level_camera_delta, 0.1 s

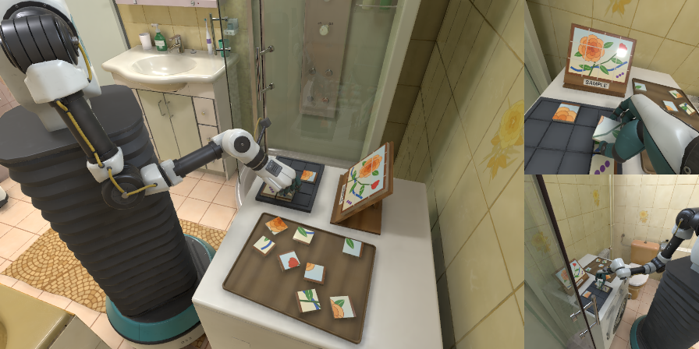R 59 614 645, 22 92 32, 82 0 -57, 28, tips 16 17 124, 15 75 125, 6 45 63, -10 43 56, -22 42 51. Base. Camera 674, -2 66 75, 100 4 0

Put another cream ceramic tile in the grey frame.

R508513542501474500485t501515498i502485497m500500500r500500500l500500500 B500500500
